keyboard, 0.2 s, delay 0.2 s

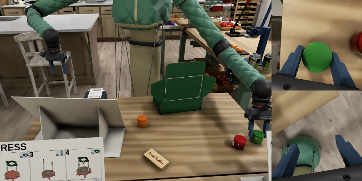R -469 491 1121, 0 100 0, -97 0 24, 68. L 538 632 700, -4 93 -37, -100 0 10, 49. Base. Camera 1449, -1 49 87, 100 2 0

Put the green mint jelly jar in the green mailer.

L> a12 r42 w20 i1 q1 j1 x11
